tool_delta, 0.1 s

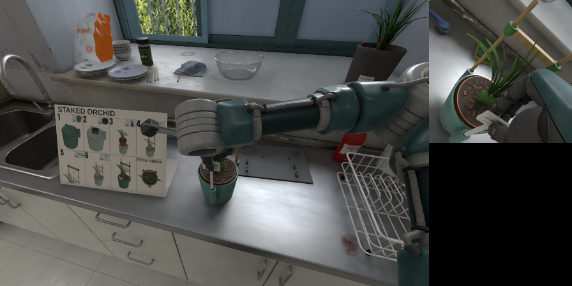R -8 357 338, 3 100 2, 23 -3 97, 0, tips 15 38 124, 24 53 125, 6 53 125, -10 43 56, -22 42 51. Base. Head -5 40. Camera 589, 0 64 77, 100 0 0

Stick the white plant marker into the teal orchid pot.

R498502506500500500499t502514495i498494498m500493497r500500500l500500500 B500500500 E499500
